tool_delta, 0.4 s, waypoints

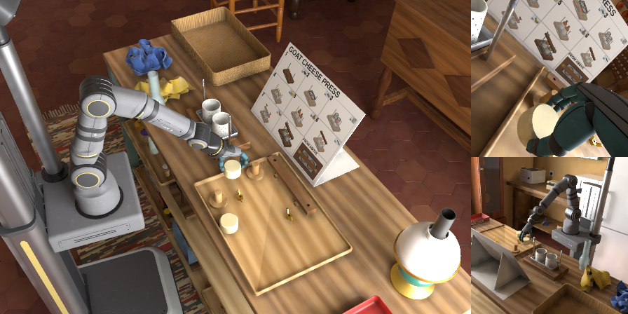R -3 1207 1050, 0 100 0, 94 0 33, 51, tips 13 8 104, 18 71 105, 3 71 105. Camera 2084, 0 74 67, 100 -1 0

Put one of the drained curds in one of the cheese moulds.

R553484417500500489485t501515498i500490499m500494499
